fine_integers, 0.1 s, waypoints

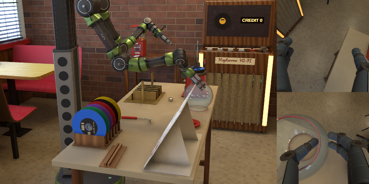R 737 -284 156, 64 -11 -76, 14 -96 26, 20, tips 0 -19 146, 12 18 146, -12 18 147. L 599 502 312, 74 10 -67, 14 -99 0, 126, tips 0 74 145, 12 -72 147, -12 -72 147. Base. Camera 420 -2177 690, -3 96 -28, 100 2 -2
73734,-28351,15596,27539,3265,9779,2000,0,-1876,14557,1152,1841,14650,-1152,1826,14661,59885,50237,31199,-28171,-1932,-12514,12610,0,7355,14536,1152,-7165,14705,-1152,-7177,14663,0,0,0

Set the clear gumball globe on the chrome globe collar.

73737,-28258,15646,27546,3262,9777,1135,0,-1376,14557,1152,1341,14650,-1151,1326,14661,59927,50247,31154,-28175,-1935,-12517,12610,0,7350,14541,1152,-7156,14712,-1151,-7186,14656,-8,-9,-10
